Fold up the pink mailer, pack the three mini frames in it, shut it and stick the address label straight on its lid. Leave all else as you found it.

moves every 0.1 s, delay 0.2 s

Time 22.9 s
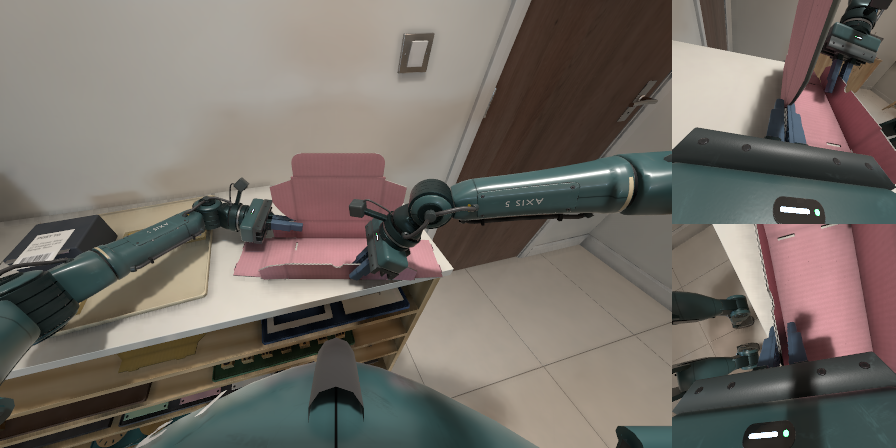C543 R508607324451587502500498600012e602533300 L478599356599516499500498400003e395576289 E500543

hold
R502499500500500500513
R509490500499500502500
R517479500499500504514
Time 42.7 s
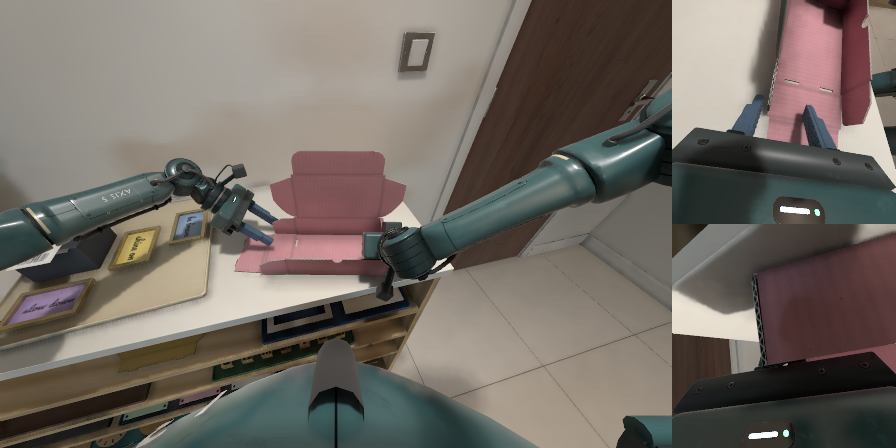C543 R526607347501568573400500501009e586524306 L460603352573569499499500400056e385556288 E500543

L510500478
L514500478e494496494
L519500484e500496501
L522500490500501500509
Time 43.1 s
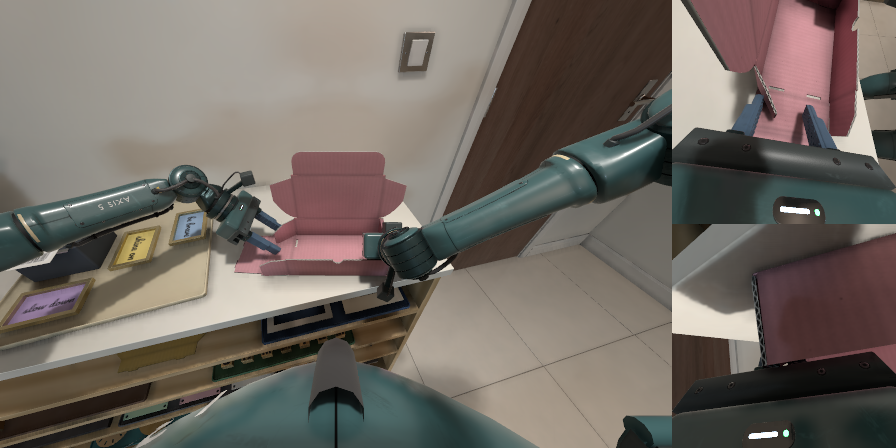C543 R526607347500568573400500500009e586524306 L466603345571571500501500400056e384555286 E500543

L524500495
L524500498500500500516
L521499502
L517500505500501499506
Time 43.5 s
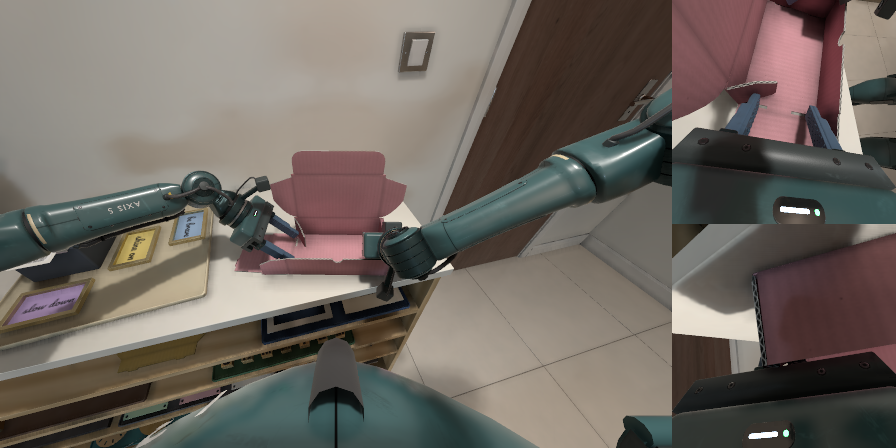C543 R526607347501568573400500501009e586524306 L475603341570571500500500400069e385554287 E500543

L510500507
L504499505500500500486
R499500499 L495494500
L486488495501500500476
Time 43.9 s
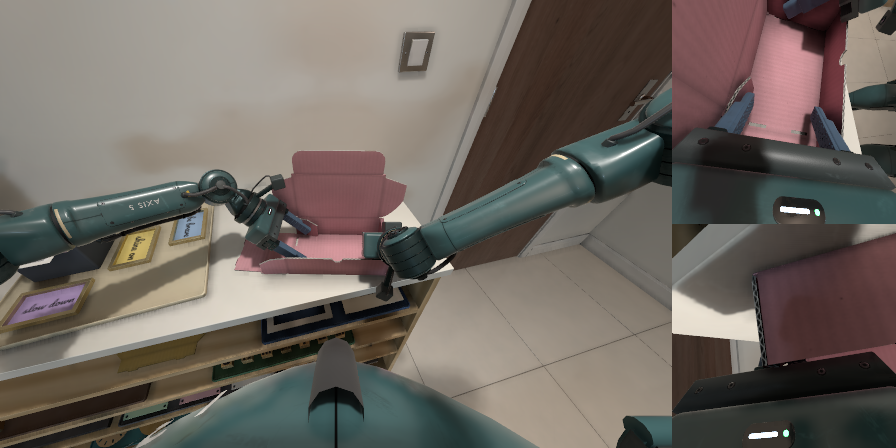C543 R526607347501568573400500502009e586524306 L481603343571571499499499400080e389555292 E500543

L477481495
L471477494500500500500
L470475485
L472477473
